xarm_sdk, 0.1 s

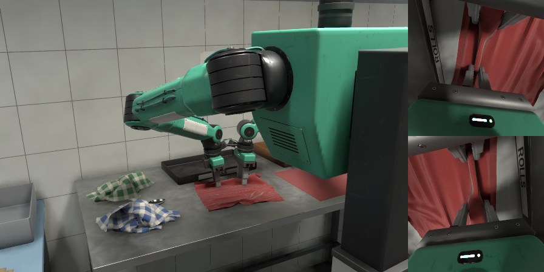R 557 -108 17, 1 10 -99, 98 -21 -1, 39. L 586 -8 15, -2 -11 -99, -98 22 0, 13. Base. Camera -508 642 567, 85 -46 -27, -48 -87 -3
right.set_servo_cartesian([557.5, -107.7, 16.8, -179.6, -5.9, 78.0])
right.set_gripper_position(303)
left.set_servo_cartesian([585.9, -7.9, 15.4, 180.0, -6.4, -102.5])
left.set_gripper_position(97)
base.move(0.0, 0.0, 0.0)

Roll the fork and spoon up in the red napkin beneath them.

right.set_servo_cartesian([557.5, -107.8, 16.2, -179.6, -5.9, 78.0])
right.set_gripper_position(290)
left.set_servo_cartesian([586.0, -7.8, 14.9, 179.9, -6.4, -102.4])
left.set_gripper_position(82)
